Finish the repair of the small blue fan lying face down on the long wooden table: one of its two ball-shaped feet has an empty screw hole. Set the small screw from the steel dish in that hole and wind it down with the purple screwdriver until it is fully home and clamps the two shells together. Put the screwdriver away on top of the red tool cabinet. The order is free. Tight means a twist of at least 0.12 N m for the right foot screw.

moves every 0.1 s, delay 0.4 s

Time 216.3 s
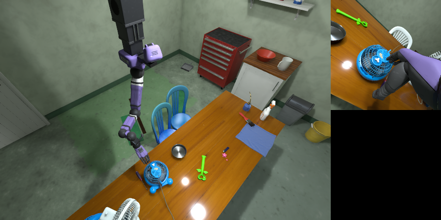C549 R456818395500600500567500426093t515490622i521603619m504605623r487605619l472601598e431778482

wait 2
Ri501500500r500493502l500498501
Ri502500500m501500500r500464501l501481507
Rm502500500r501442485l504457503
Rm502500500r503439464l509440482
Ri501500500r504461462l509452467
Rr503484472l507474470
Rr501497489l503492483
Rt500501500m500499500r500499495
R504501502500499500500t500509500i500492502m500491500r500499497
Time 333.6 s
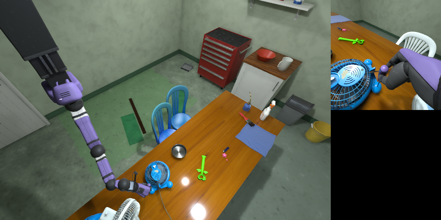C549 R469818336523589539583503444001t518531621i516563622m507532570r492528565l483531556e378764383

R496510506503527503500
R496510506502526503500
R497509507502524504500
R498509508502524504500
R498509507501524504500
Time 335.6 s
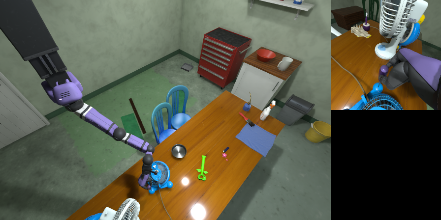C549 R468818336533592480428512432001t518531621i516563622m507532570r492528565l483531556e414751410

R500497500500489500500
R502493505498491500500
R503491509497495500500
R504490509497498500500
R504488505498498500500
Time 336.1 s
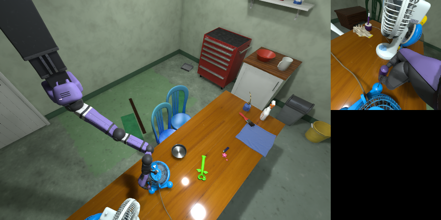C549 R467818336534592483432512428001t518531621i516563622m507532570r492528565l483531556e412754410

R501489502499494500500
R501491498499483499500
R499497498499472499500
R497499497498467499500
R498498498498469498500
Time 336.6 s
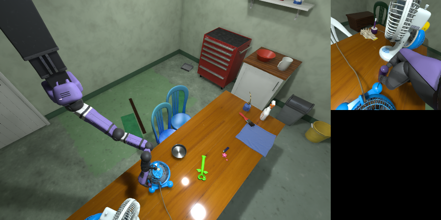C549 R469813339535592483439509421001t518531621i516563622m507532570r492528565l483531556e410758413

R500498498499475498500
R500500499499479498500
R502499499499480498500
R500500499500481499500
R501499498500481499500
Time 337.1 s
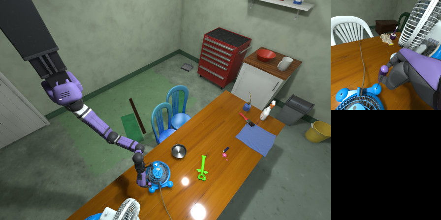C549 R469811338541591499480508402001t518531621i516563622m507532570r492528565l483531556e393772414

R501500498500481498500
R500500500500481498500
R501500500500481499500
R502501500501481499500
R502501499501481499500
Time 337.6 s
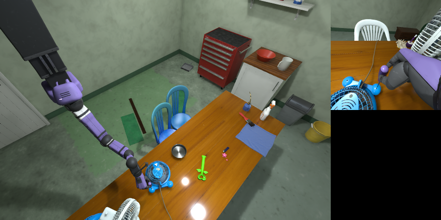C549 R470810338540591512516506401001t518531621i516563622m507532570r492528565l483531556e381779412

R501500499501481498500
R501500499501481498500
R501500499501479499500
R503500499501476499500
R503500499501474499500
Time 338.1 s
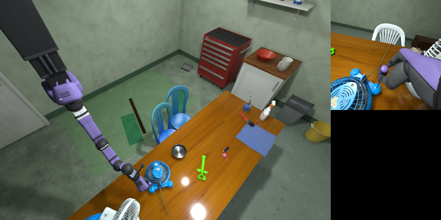C549 R470811338535591524548505412001t518531621i516563622m507532570r492528565l483531556e376777402

R503500499501473499500
R502500499500475499500
R502500500500483499500
R500502501
hold
